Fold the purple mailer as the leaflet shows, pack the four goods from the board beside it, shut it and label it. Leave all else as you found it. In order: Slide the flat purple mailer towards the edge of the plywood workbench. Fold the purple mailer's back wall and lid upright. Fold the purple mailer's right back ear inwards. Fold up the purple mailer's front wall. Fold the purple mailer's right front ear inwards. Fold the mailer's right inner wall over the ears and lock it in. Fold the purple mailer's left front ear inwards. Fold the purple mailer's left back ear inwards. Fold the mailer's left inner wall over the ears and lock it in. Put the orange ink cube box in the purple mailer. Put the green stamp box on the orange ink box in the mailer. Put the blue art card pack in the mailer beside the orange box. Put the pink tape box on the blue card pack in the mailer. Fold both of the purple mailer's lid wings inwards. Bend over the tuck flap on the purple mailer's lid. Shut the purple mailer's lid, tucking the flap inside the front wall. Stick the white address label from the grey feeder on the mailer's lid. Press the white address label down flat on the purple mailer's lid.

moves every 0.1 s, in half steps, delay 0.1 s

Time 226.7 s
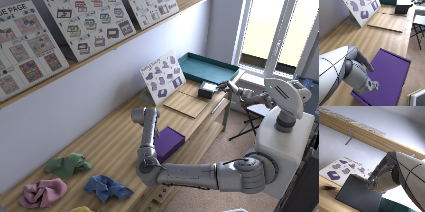C538 R614773648411537525467407517000t517543635i518560637m507547580r489544571e676733561 L498758511545588481512474404017t515472635i517426635m507453580r489456571e491713408

R500480496t504535480i507463478m500500496
R500470494t504535479i507462476r500500497
R503462492t504535480i507462476m500500497r500500497
R503446492t504534481i508463477m500500497r500500497
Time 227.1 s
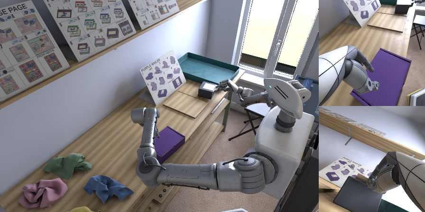C538 R614770648411537526467407517000t518547633i518558635m507547576r489544568e679730562 L498758511545587481512474404017t515472635i517426635m507453580r489456571e491713408

R502434494t504532482m500500497r500500497e535440510
R497426492t504533482m500500497r500501497
R493422486t504533481m500500497r500501497
R476434462502502500500t504533481m500500497r500501497
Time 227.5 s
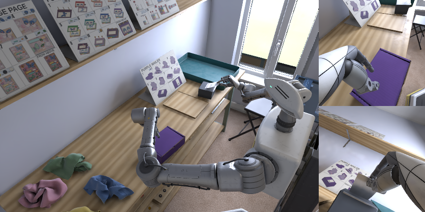C538 R614757647411537526467407517000t518548633i518557635m507548572r489545564e691714563 L498758511545588481512474404017t515472635i517426635m507453580r489456571e491713408

R453456427502504502500t503533482m500500497
R432480397502506504500t503533482m500501498r500501498e537452490
R425494387504506504500t503533482m500501498
R423498387504506504500t503533482i508463477r500501499
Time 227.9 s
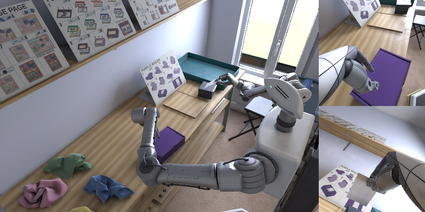C538 R603749632411535530469406517000t518548633i518557635m507548569r489546561e700703561 L498758511545588481512474404017t515472635i517426635m507453580r489456571e491713408

R423502387504506504500t503532482
R425500387504506504500t503532482e500516498
R425500387504504504500t503532482
R423500387502504502500t503532482
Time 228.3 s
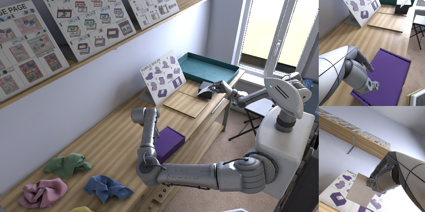C538 R590750613412532535472405516000t518548633i518557635m507549568r489546560e701704560 L498758511545587481512474404017t515472635i517426635m507453580r489456571e491713408

R423502387502506502500t503532482 L500498498502500500500
R425500387504506504500t503532482e474562498
R425500389504506504500t503532482e466570498
R423500389504506504500t503532482e454578497
